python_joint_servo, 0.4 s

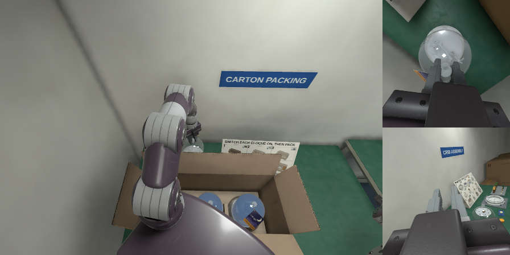R joints 30 49 30 77 -10 -76 4, 640 -471 510, 93 -33 17, -33 -94 1, 21. L joints 25 51 38 62 10 36 -146, 454 346 237, -6 -14 -99, -92 38 0, 22. Torso joints 905. Base. Head 35 52. Camera 7 44 1054, 50 35 -79, 57 -82 0
right.servo_j([0.517, 0.859, 0.521, 1.343, -0.180, -1.328, 0.067])
right.gripper.move(0.021)
left.servo_j([0.435, 0.883, 0.669, 1.074, 0.173, 0.636, -2.544])
left.gripper.move(0.022)
torso.move(0.905)
base.move(0.000, 0.000, 0.000)
head.move(0.609, 0.909)

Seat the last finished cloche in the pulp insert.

left.servo_j([0.448, 0.579, 0.669, 1.275, 0.202, 0.695, -2.234])
left.gripper.move(0.012)
head.move(0.607, 0.909)
